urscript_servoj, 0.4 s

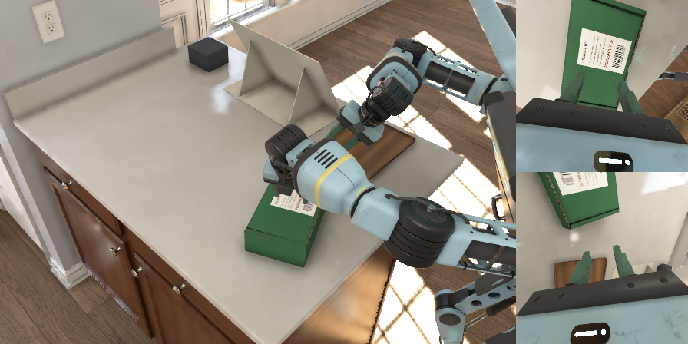R joints 121 31 -80 115 65 -101 0, 525 -119 178, 57 -10 -82, 80 -16 57, 40. L joints 129 14 -101 56 121 -83 -61, 618 67 152, -5 -30 -95, -98 18 -1, 60. Torso joints 432. Base. Camera 552 906 969, 13 -74 -66, -99 -17 0
servoj([2.1057, 0.5385, -1.4041, 2.0057, 1.1405, -1.7587, -0.0024]) # right
rq_move(162) # right
servoj([2.2481, 0.2519, -1.7697, 0.9785, 2.1159, -1.4432, -1.0574]) # left
rq_move(115) # left
set_torso([0.432])
set_base([0.000, 0.000, 0.0000])

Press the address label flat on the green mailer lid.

servoj([2.1144, 0.5363, -1.3991, 2.0045, 1.1457, -1.7647, -0.0034]) # right
servoj([2.3189, 0.4464, -1.7902, 1.0845, 2.1420, -1.5075, -1.1346]) # left
set_torso([0.430])
